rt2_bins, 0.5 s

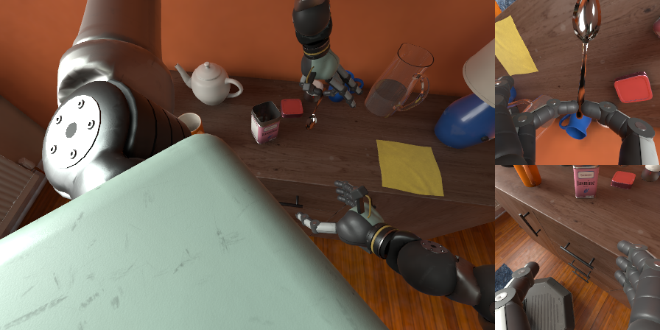R 371 114 107, 8 76 -65, 99 -11 0, 106, tips 0 -63 145, 23 61 147, 0 61 147, -23 61 147. L 587 338 164, 30 -24 -92, -34 88 -34, 2, tips 0 14 129, 23 -87 140, 0 -6 130, -23 -89 140. Camera 117 77 634, 29 39 -88, 80 -60 0

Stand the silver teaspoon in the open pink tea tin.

0 128 128 128 128 128 128 39 128 128 128 128 128 128 128 128 128 128 128 128 109 139 159 129 78 79 255 128 128 128 128 128 128 128 128 128 128 128 128
